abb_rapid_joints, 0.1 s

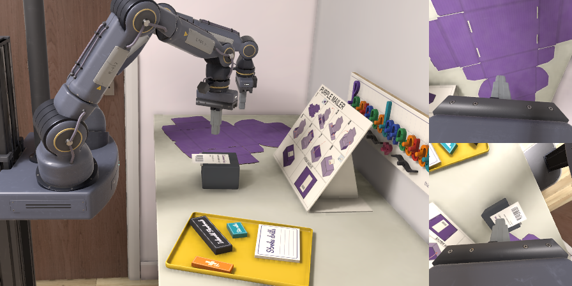R joints -26 38 4 88 -22 66 -22, 466 -22 1034, 0 0 -100, -89 46 0, 0. L joints 9 47 -1 57 -28 73 -2, 604 379 992, 0 15 -99, -1 99 15, 0. Torso joints 550. Base. Camera 312 -1426 1518, 10 93 -35, 99 -9 4
T_ROB_R: MoveAbsJ [-26.1,37.7,4.1,87.8,-22.0,66.3,-22.0], vmax, fine, tool0;
T_ROB_R: g_MoveTo 0.0;
T_ROB_L: MoveAbsJ [9.4,47.1,-1.4,56.6,-28.3,73.0,-2.0], vmax, fine, tool0;
T_ROB_L: g_MoveTo 0.0;
Set_torso [549.8];
Set_base [0.0,0.0,0.0];

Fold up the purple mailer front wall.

T_ROB_R: MoveAbsJ [-23.2,39.2,5.6,89.9,-24.1,62.9,-30.9], vmax, fine, tool0;
T_ROB_L: MoveAbsJ [7.7,56.6,-1.9,44.4,-28.7,75.9,-1.7], vmax, fine, tool0;
